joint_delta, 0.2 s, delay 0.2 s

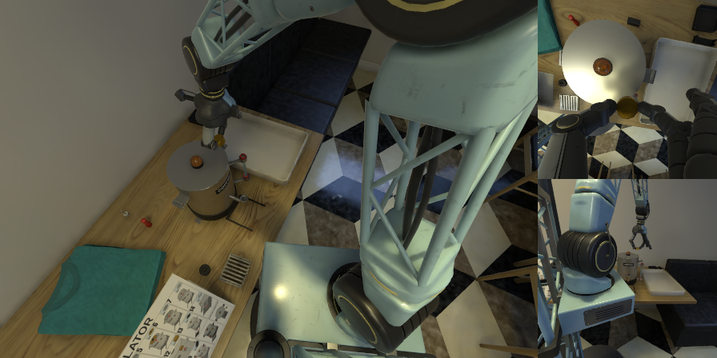R joints -39 15 5 115 4 43 52, 477 409 357, 3 13 -99, 98 -20 1, 33, tips 0 -30 176, 30 102 172, 0 27 178, -30 110 169. Torso joints 571. Base. Camera 9 209 926, 50 4 -86, 8 -100 0

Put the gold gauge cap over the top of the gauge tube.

R499499500501499499502485t500504499i500500500m500493498r500502498 B529500499
